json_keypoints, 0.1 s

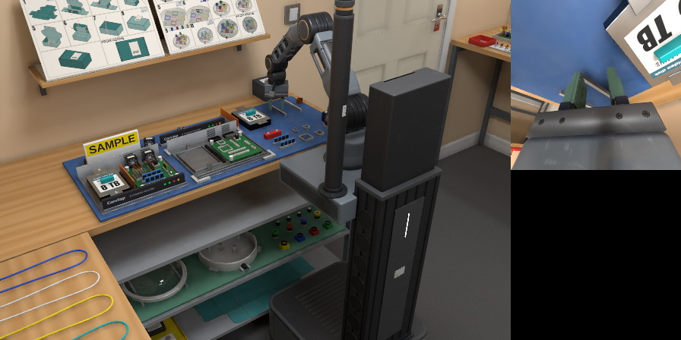R 559 -65 931, 2 -1 -100, 58 81 1, 36. Base. Camera -1029 1065 1810, 72 -46 -52, -55 -83 -2
{"arm": {"points": [556.0, -63.4, 1050.6, 542.6, -87.2, 930.5, 575.0, -42.1, 930.8]}, "base": [0.0, 0.0, 0.000]}

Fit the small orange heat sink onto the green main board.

{"arm": {"points": [575.1, -112.8, 1050.5, 558.5, -133.8, 930.3, 596.2, -92.9, 930.8]}}
